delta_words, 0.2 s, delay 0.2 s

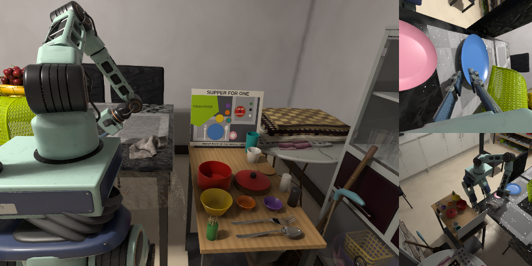R -470 462 861, -76 61 -22, -59 -79 -15, 20. Base. Camera 1248, 2 41 91, 100 -6 0

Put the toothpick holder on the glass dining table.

R right 26 up 29 away 8 tipaway 0 B500500500
